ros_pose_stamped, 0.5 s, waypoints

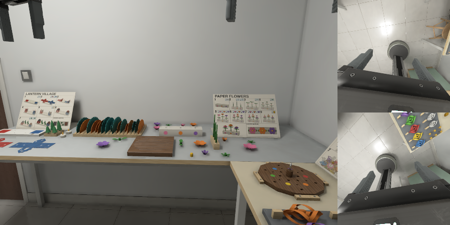R 476 -305 544, 0 0 -100, 0 -100 0, 110. L 471 228 543, 0 0 -100, 0 -100 0, 110. Base. Camera 168 -291 474, 88 41 -24, 42 -91 -1
right_pose: {position: {x: 0.4763, y: -0.3054, z: 0.5439}, orientation: {x: 1.000, y: 0.000, z: 0.000, w: 0.000}}
right_gripper: {position: 0.1100}
left_pose: {position: {x: 0.4706, y: 0.2281, z: 0.5431}, orientation: {x: 1.000, y: 0.000, z: 0.000, w: 0.000}}
left_gripper: {position: 0.1100}
base: {forward: 0.0000, left: 0.0000, turn_left: 0.000}

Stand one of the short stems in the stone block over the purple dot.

right_pose: {position: {x: 0.4762, y: -0.3054, z: 0.5438}, orientation: {x: 1.000, y: -0.001, z: 0.000, w: 0.000}}
left_pose: {position: {x: 0.4706, y: 0.2281, z: 0.5432}, orientation: {x: 1.000, y: 0.000, z: 0.000, w: 0.000}}
base: {forward: 0.0334, left: 0.0012, turn_left: 0.076}
